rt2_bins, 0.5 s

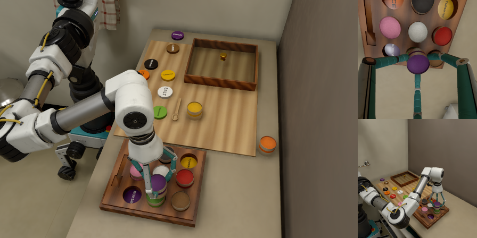R 512 -582 115, 11 -6 -99, 93 -35 12, 47, tips 0 -29 199, 27 16 199, -26 16 199. Base. Camera 650 -950 870, -12 62 -78, 98 19 -1

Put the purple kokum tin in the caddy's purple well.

0 83 122 108 128 128 128 207 128 128 128 128 128 128 128 128 128 128 128 128
